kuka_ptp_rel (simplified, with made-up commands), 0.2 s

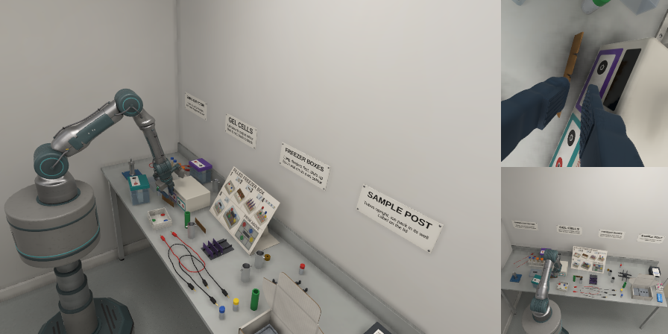R joints 4 50 114 88 20 -13, 576 45 928, 27 32 -91, 92 19 34, 18. Torso joints 348. Base. Camera -14 -1431 1920, 55 70 -45, 81 -58 8

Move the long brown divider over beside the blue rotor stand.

PTP_REL {A1 -0.10, A2 0.77, A3 -0.28, A4 1.42, A5 -0.04, A6 -1.41}
